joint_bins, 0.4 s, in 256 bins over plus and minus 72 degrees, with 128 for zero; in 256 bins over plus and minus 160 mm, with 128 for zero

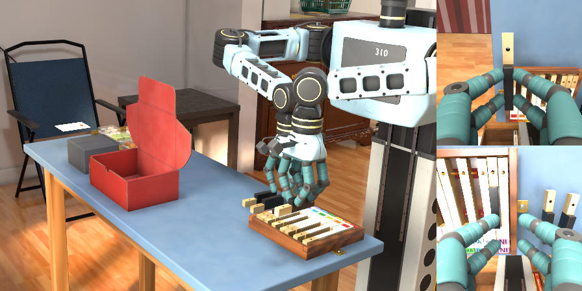R joints 91 16 -102 102 -92 77 -3, 396 12 80, 1 1 -100, -2 -100 -1, 22, tips 19 -19 131, 19 19 131, -19 19 131, -19 -19 131. L joints 104 39 -108 91 -80 80 -41, 519 180 150, 2 0 -100, -1 -100 0, 7, tips 19 10 131, 19 -13 131, -19 -12 131, -19 11 131. Torso joints 681. Base. Camera 1307 938 595, -58 -76 -31, -80 60 3

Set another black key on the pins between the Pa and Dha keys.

127 142 123 140 122 124 128 50 128 128 128 128 128 128 128 128 128 128 128 128 124 133 119 154 116 116 149 0 128 128 128 128 128 128 128 128 128 128 128 128 128 128 128 128
